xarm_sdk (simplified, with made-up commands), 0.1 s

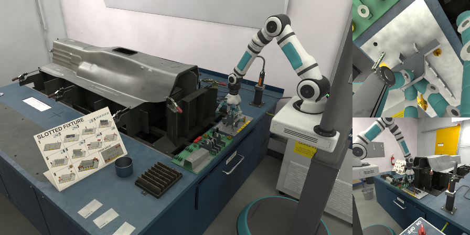R 518 -90 119, 1 0 -100, -1 -100 0, 2, tips 0 -8 146, 89 -29 145, 6 7 147, -6 8 146, -89 -29 145. Base. Camera -166 1357 996, 54 -68 -50, -78 -62 0
arm.set_servo_cartesian([518.2, -89.9, 119.5, 179.8, -0.6, -0.5])
arm.set_gripper_position(11)
arm.move_thumb(0.0, -8.1, 145.9)
arm.move_index(89.2, -28.7, 145.5)
arm.move_middle(5.9, 7.3, 146.7)
arm.move_ring(-6.0, 7.6, 146.3)
arm.move_little(-89.5, -29.1, 144.7)
base.move(0.0, 0.0, 0.0)

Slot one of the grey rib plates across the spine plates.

arm.set_servo_cartesian([518.3, -90.1, 117.7, 179.8, -0.6, -0.5])
arm.set_gripper_position(0)
arm.move_thumb(0.0, 6.9, 135.9)
arm.move_index(89.1, -28.6, 145.5)
arm.move_middle(-4.2, -6.6, 135.7)
arm.move_ring(4.0, -3.5, 137.3)
arm.move_little(-89.2, -29.0, 144.8)
